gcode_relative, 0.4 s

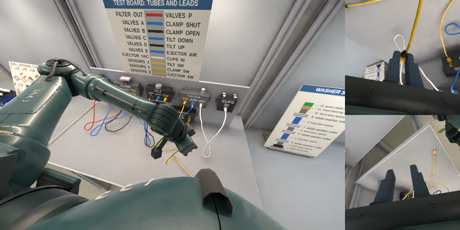R 260 -436 282, 19 34 -92, -88 47 -1, 28. L 347 18 201, 30 -35 -89, 76 65 0, 11. Base. Head 15 45. Camera 108 21 591, 68 18 -71, 26 -97 0

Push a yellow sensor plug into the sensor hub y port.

T2 G91 G1 X91.7 Y38.5 Z-52.0 A-4.3 B-3.6 C30.0 S0.1
